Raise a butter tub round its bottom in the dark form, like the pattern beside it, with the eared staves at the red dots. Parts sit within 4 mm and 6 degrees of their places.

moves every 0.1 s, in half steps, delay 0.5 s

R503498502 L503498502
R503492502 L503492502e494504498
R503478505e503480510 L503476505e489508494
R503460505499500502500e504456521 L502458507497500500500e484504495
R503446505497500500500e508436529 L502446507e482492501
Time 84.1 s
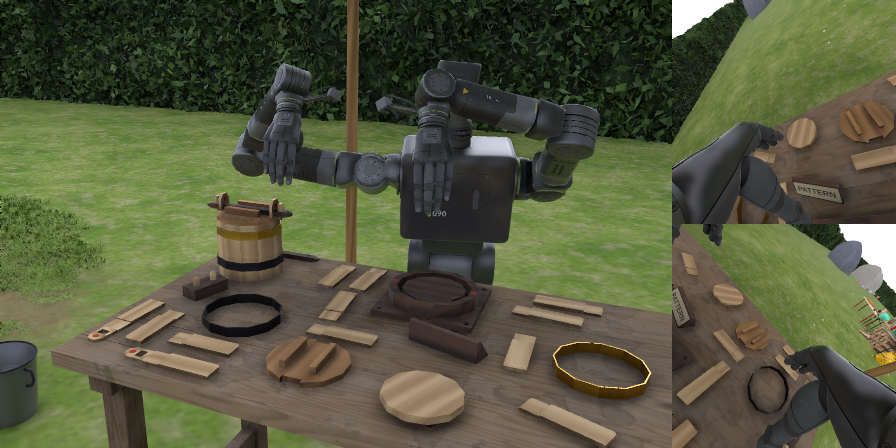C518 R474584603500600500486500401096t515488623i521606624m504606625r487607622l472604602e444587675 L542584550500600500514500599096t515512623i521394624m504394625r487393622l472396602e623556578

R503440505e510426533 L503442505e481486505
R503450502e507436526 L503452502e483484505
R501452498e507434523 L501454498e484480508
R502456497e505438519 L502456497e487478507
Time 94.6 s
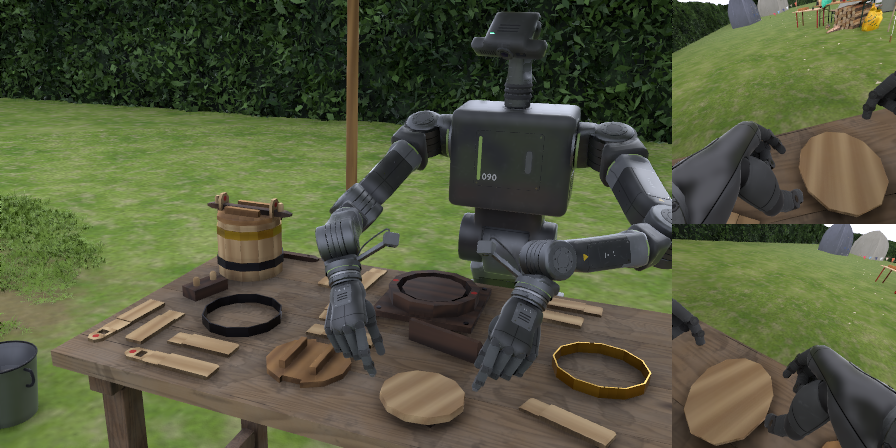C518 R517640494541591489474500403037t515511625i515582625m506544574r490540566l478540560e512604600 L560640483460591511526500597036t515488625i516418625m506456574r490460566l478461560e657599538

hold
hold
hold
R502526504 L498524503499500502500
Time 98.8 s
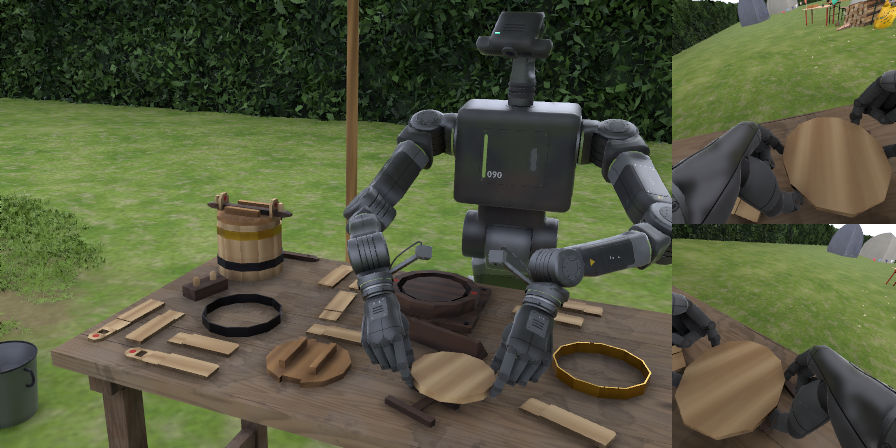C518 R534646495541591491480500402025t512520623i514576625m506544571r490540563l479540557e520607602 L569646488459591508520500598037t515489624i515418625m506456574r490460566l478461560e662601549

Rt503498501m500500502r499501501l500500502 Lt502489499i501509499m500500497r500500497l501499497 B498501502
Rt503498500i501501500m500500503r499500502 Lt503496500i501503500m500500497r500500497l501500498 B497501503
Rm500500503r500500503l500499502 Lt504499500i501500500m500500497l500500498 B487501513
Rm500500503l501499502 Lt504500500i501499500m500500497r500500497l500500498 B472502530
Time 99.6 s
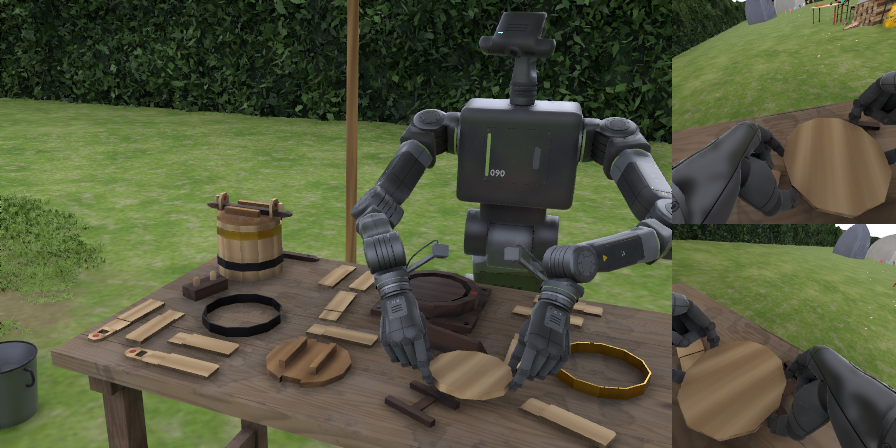C518 R543647497541591493483500401036t512512624i513581625m506544569r490541561l478540556e525607604 L577647491459591507515500599031t511485624i514422625m506456570r490460562l479460556e670601557

Ri501498500 Lt504500500i501499500r500500502l500501502 B487501515
Rt503503501i501495500m500500499r500500499l500500499 Lm500500503r500500502l500500502
Rt503505501i501494500m500500497r500500498l500500498
Rt503504500i501496500r500500497 Lr500500502l501500501
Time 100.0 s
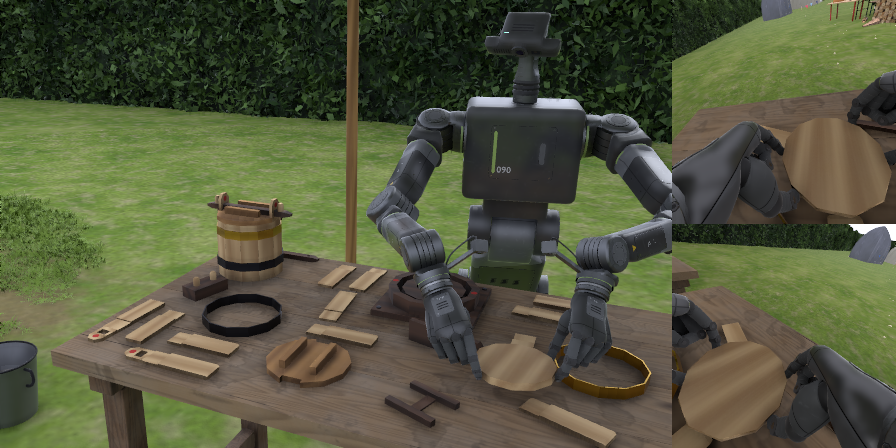C518 R571645506542591498497499400037t512511624i514582625m506544572r490540563l479539557e539607609 L606645505458591500503501600034t511488624i515420625m506456567r490459560l479460554e689601583

Rt503503500i501497500m500500498r500501498l500501498 Lm500500501
Rt503502500i501498500 Ll500500501
Rt503501500r500500501l501500500
Ri501499500m500500501l501500501
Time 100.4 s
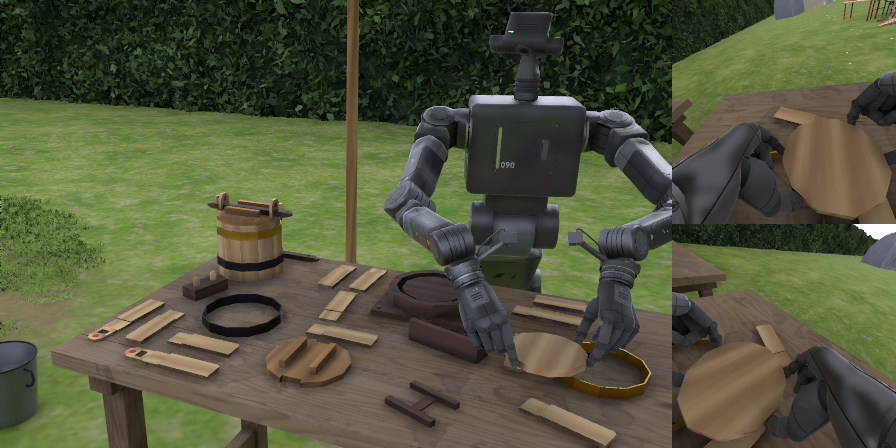C518 R579646509542591500501500400037t512511624i514582625m506544572r490541564l479539558e543606610 L614646509458591499499500600036t511489624i515419625m506456571r490459562l478460556e692601588

Rm500500502l501499502 Lt504498500r500500499
Rt503500500r500500501 Li501502500m500500499l501500499
Rt503501500r500500501
R499484517501498498500i501498500 L488484521
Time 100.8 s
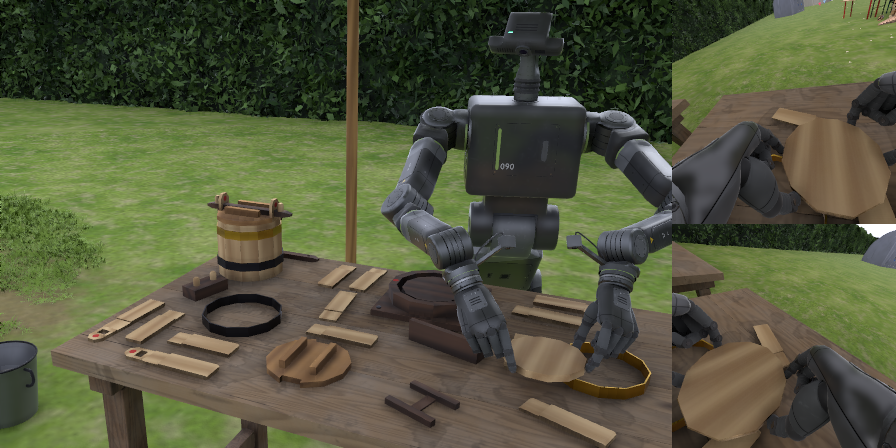C518 R578646508542591500501500400036t512511624i514582625m506544569r490541561l478540555e542607610 L613646508458591499499500600037t511489624i515418625m506456572r490459564l479460558e692601587

R488472541501496498500t503502500i501497500 L476470547502498501500i500501500
R478464564501496498500 L465462567t503499500
R472466575502496497500t503501500i501498500 L461464579503498500500
R472472575 L461472579503498500500t504499501i501500501m500500501
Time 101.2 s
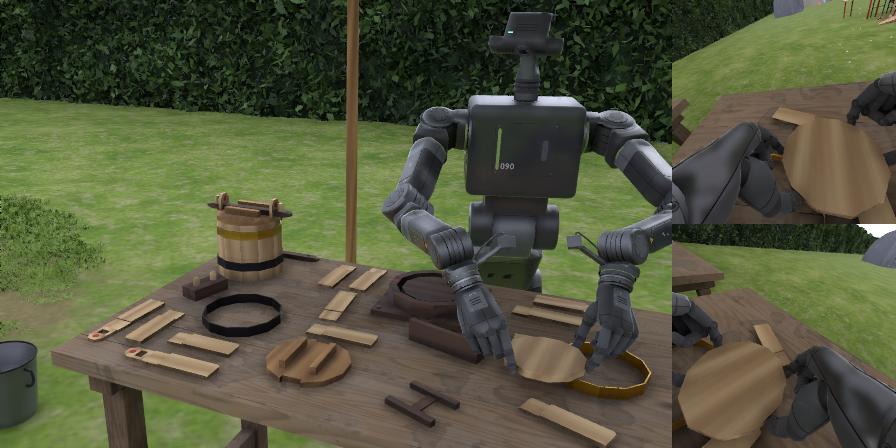C518 R578647508542591500501500400037t512511624i514582625m506544571r490541562l479539557e542607610 L613646508458591499499500600036t511489624i515418625m506456572r490459564l479460558e692601587

R471478576501496498500i501499500 L460476580502498501500r500500501l500500501
R472480577501496498500m500500501 L461480582502498501500i501500500e493502499
R472482577r500500501 L461482582t504496500i501504500
R472484577501496498500l500500501 L463484580500498500500t504491499i501509499m500500498r499500498l500500499
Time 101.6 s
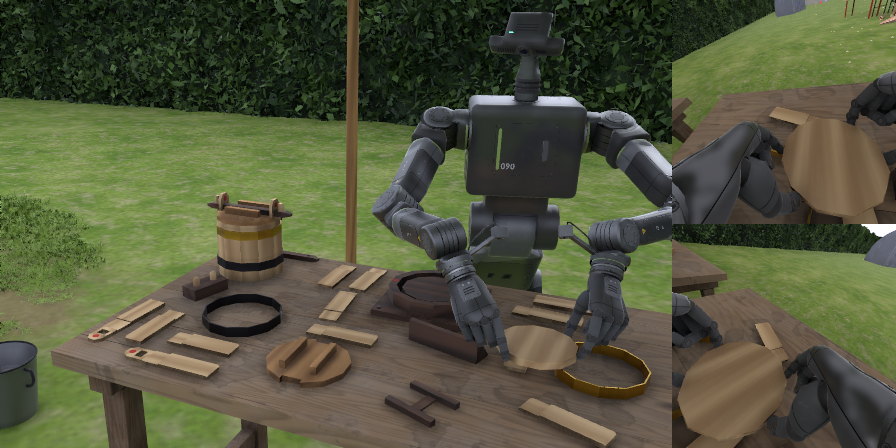C518 R574642517542591502502501400037t512511624i514582625m506544571r490541563l479539557e531610617 L609641517458591499497499600037t511489624i514418625m506456571r490459563l479460557e694601588

R472488577 L461488582t504486499i502514499m500500497r499500497l500500498
R471488579501496498500 L463488583502498501500t504488499i501511499m500500497
R473490580i502497500r499500499l500500499 L462488584t504493500i501506500m500500497r500500497l501499498e470508499
R474492579501496498500m500500499 L463492583t504497500i501502500m500500497l501499498e466506498
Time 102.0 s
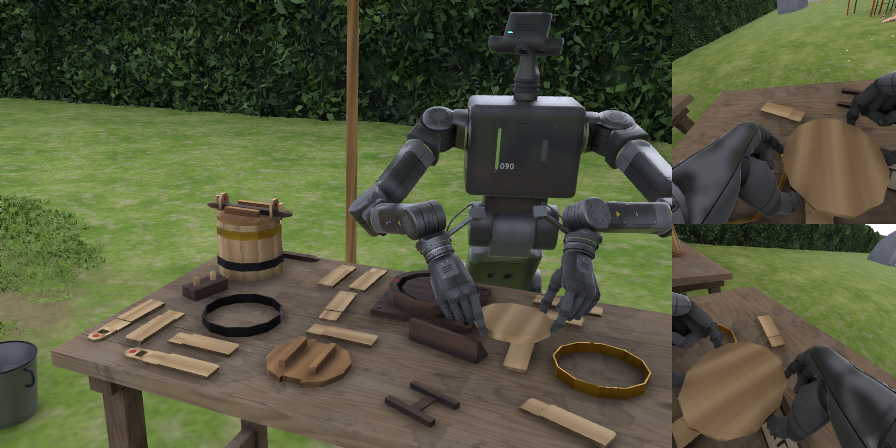C518 R568638530542591503504501400037t512511624i514582625m506544571r490541563l479539557e522613626 L603638531459591500495498600037t511489624i514417626m506456572r491459564l479460558e694602588

R475494580t503502500 L462494584500500500500t504499500i501501500m500500497r500499497l500499498
R475494580501496498500t503501500e455476574 L463494583500498500500t504500500i501500500m500500499r500499499
R474496579i502498500 L463496583t504501500i501499500m500500501
R474500579501496498500 L463498583m500500503r500500502l501501501
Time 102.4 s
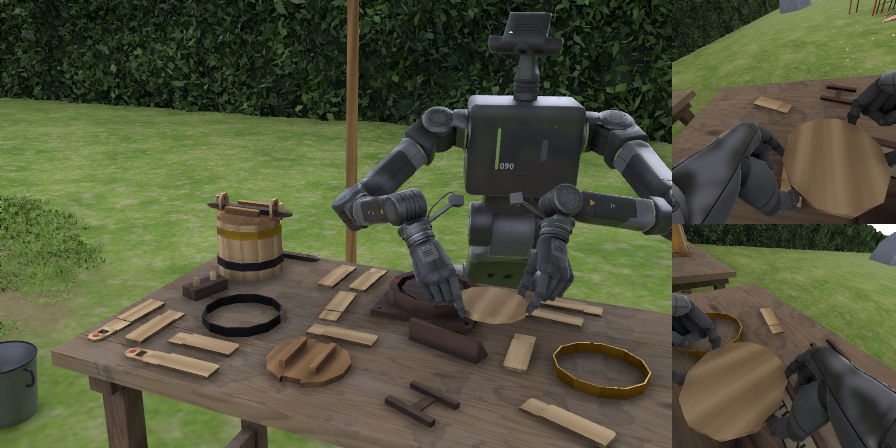C518 R559636547542590504505502400037t512511624i514583625m506544572r490541564l479539558e509613642 L594635549459591499493498600031t511485624i514422625m506456569r490459562l479460556e690604589

R474502579t503501501i501499501m500500501r500500501l500500501 L463500583500498500500i501499500m500500503r500501503l501501502
R474502579500496497500 L463504583t504501501m500500503l501501503e443514511
R473506580i501499500 L464506581499498502500i501499501r500500502e442512513
R475510577498496499500t503504500i501495500 L465508580m500500502r500500502e444516517
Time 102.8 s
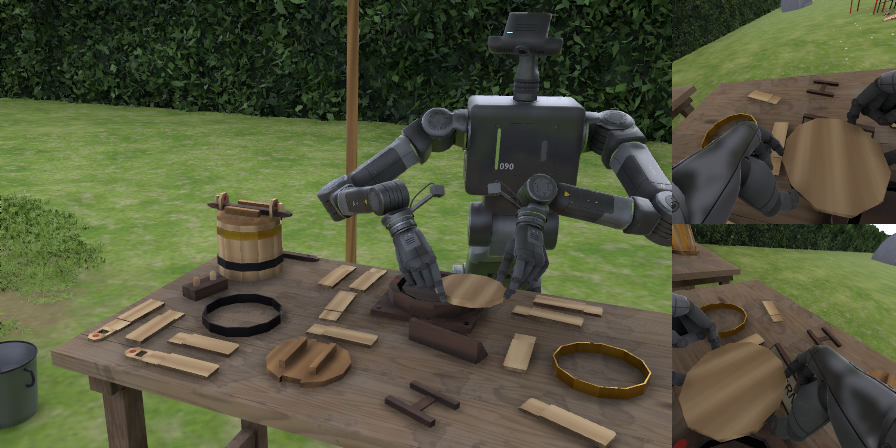C518 R552635563543590505507502400037t512511624i514582625m506544571r490541563l479539557e499609657 L587635565459591498492498600033t511486624i514421625m506456566r490459559l478459554e682607589

R478514574t503509499i502490499m500500498r500500498l501501498 L468514577499498502500i501500500l500500501e443520521
R485510554498496499500t503513499i502486499m500500497r500500497 L477512558t504497500i501503500
R495504529t503510499i502489499m500500497l501501498 L488504531t504492500i501508500
Rt504506500i502494500m500500497r500500497l500500498 L495498509t505487499i502512499m500500497r500500497l500500498
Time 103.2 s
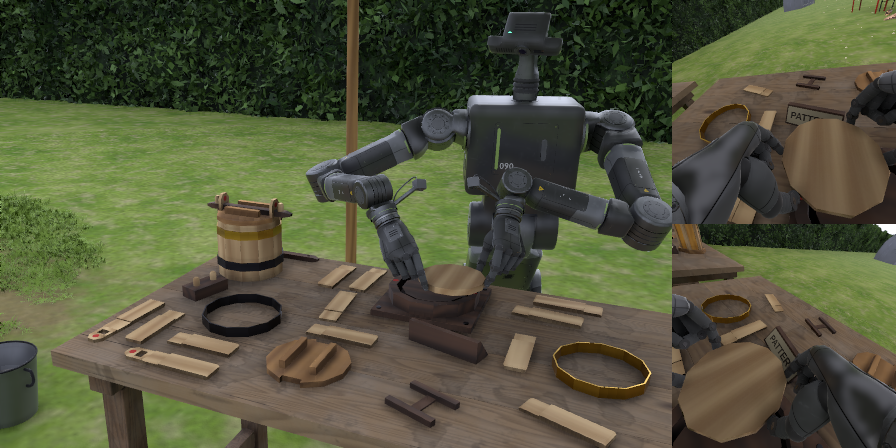C518 R546636576543590505508502400038t512511624i514583626m506544572r490540564l478539558e494602670 L581636579460592498491498600035t511488624i514419625m506456570r490459562l479460556e674610591

Rt504502500i501498500m500500497l500500498 Lt505489499i502510499
Rt504501500i501499500r500501498l500500498 Lt505492500i502507500m500500497l501499498
R509500502t504499500i501500500m500501500 L497500500t505496500i502503500m500500497r500500497l501499498
R511514499503500500500i501500500m500500502r500501501l501500501 L498516496502500501500t504498500i501502500r500499498l500499498
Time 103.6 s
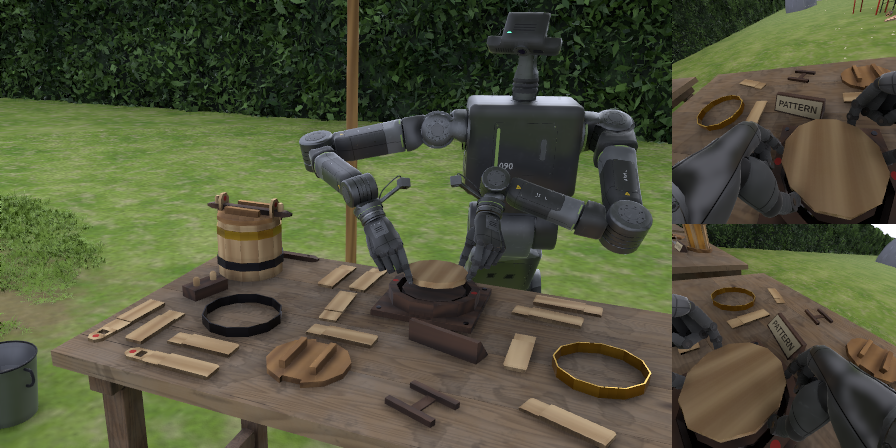C518 R540639590543590505510501400034t512513624i514580625m506544570r490541562l479540556e488585684 L575638594460591496489499599037t511489624i514418625m506456571r490459564l479460558e664613594

R511530496504500501500t504499501i501500500m500500503r500500502l501500502 L501530493503500502500t504499500i501501500m500500499r500499499l500500499
R511532496t504499501i501500500m500499503r500500503l501499503 L499530494i501501500m500500502r500500501l500501501
R508524499m500500503r500499503 L500524497t504499501i501500500m500500503r500500502l500501502
R507516501i501500500 L497516500t505500501m500500503r500500503
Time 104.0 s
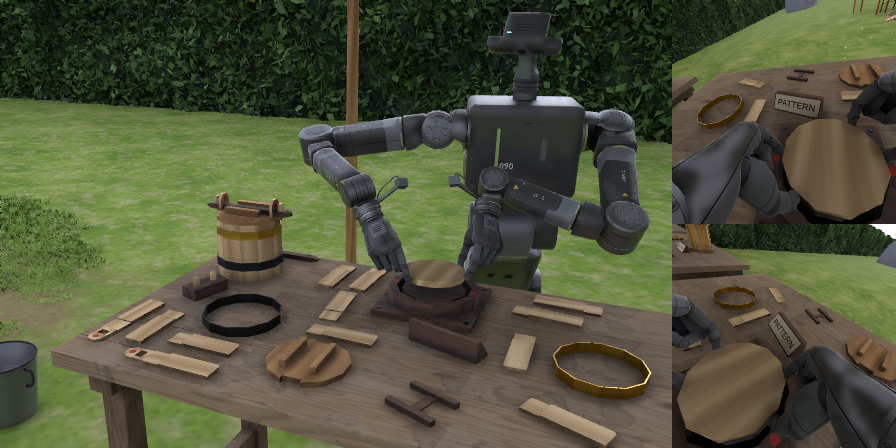C518 R540639591543590505510501401033t511514624i514579625m506544566r490541560l478540554e488583684 L574639595460591496489499599034t511487624i514420625m506456569r490459561l479460556e663613594

R506510502l500500501 L499510502m500500502r500500502l501500502
R499504502t503499500i501501500m500500501r500500501l500500501 L506502502t505501500i501499500m500500502r500500502
R490496500t503498500i501502500m500500502r500500502l500500502 L514496501t504502500i501497500m500500503r500500502l500500502
R481488498t503497500i501504500m500500503r500500502 L522486502t504503500i501496500m500500504r500501503e513492493
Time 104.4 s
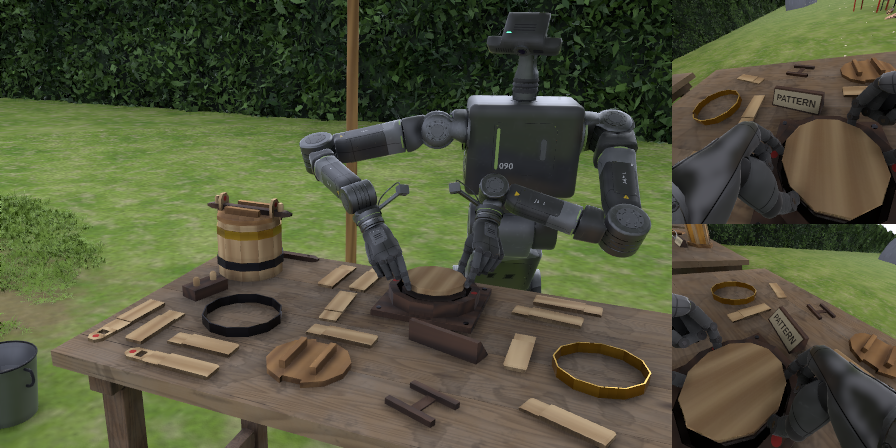C518 R540645590543590507510502401036t511511624i514581625m506543570r490541562l479540556e489590683 L574644593459591498489498599035t510488624i514419625m506456568r490459560l478460555e665616596

R475478496t501497500r500500502l500500502 L527476501r500501503l500500502
R468458495t500497500i499505500 L533458500
R467444494i500501500 L534446502t500501500
R480456497 L524458501l500501501
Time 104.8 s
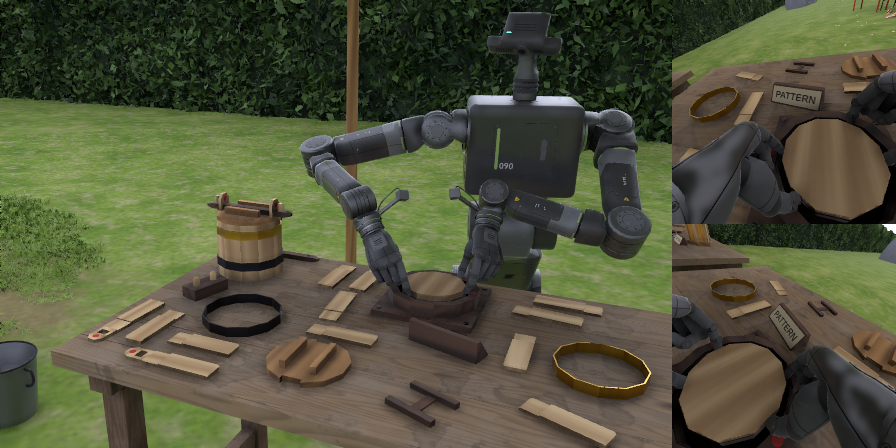C518 R540647590543590507510502401037t513511624i515582625m506544572r490540564l479539558e489590683 L575646594459591498490498599037t513489624i514418625m506457571r490459563l479460557e667617596

L512482501
R502496501t500501500
hold
hold
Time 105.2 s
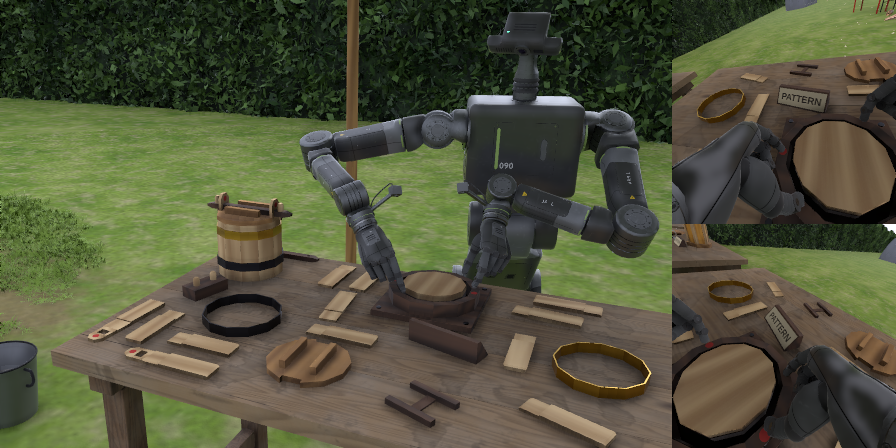C518 R535642590543590507510502401042t515508624i515586625m506544574r490540566l478539560e488586684 L580641594459591498489498599041t515492624i515414625m506457574r490460566l479460559e670615594

hold
hold
R504500498 L503498500
hold
